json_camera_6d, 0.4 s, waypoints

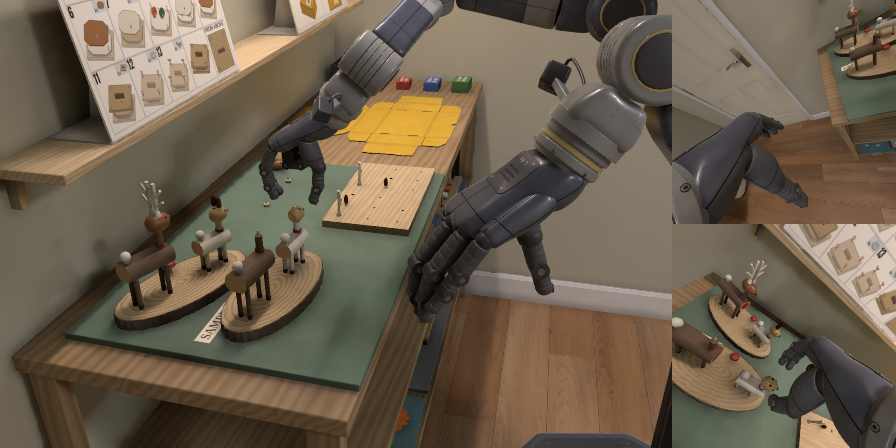R -64 -48 1015, 0 88 47, -93 -18 34, 48, tips 15 16 124, 24 78 125, 7 78 125, -10 40 66, -21 39 59. L 134 60 605, 4 89 46, 99 -9 9, 96, tips 15 12 123, 21 -106 124, 4 -106 125, -13 -107 122, -28 -104 102. Base. Camera 565, -3 -89 -45
{"right": {"position": [-0.064, -0.048, 1.015], "rotation": [-0.379, 0.432, -0.818, -0.925, -0.178, 0.335], "gripper": 0.048, "thumb": [0.015, 0.016, 0.124], "index": [0.024, 0.078, 0.125], "middle": [0.007, 0.078, 0.125], "ring": [-0.010, 0.040, 0.066], "little": [-0.021, 0.039, 0.059]}, "left": {"position": [0.134, 0.060, 0.605], "rotation": [-0.124, -0.450, 0.884, 0.992, -0.088, 0.094], "gripper": 0.096, "thumb": [0.015, 0.012, 0.123], "index": [0.021, -0.106, 0.124], "middle": [0.004, -0.106, 0.125], "ring": [-0.013, -0.107, 0.122], "little": [-0.028, -0.104, 0.102]}, "base": [0.000, 0.000, 0.000]}

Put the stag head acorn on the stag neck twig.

{"right": {"position": [-0.063, -0.095, 1.060], "rotation": [-0.427, 0.425, -0.798, -0.904, -0.201, 0.377], "gripper": 0.048, "thumb": [0.016, 0.015, 0.124], "index": [0.024, 0.078, 0.125], "middle": [0.007, 0.078, 0.125], "ring": [-0.010, 0.040, 0.066], "little": [-0.021, 0.039, 0.060]}, "left": {"position": [0.134, 0.060, 0.605], "rotation": [-0.124, -0.449, 0.885, 0.992, -0.088, 0.094], "gripper": 0.096, "thumb": [0.015, 0.012, 0.123], "index": [0.021, -0.106, 0.124], "middle": [0.004, -0.106, 0.125], "ring": [-0.013, -0.107, 0.122], "little": [-0.028, -0.104, 0.102]}, "base": [0.000, 0.000, 0.000]}
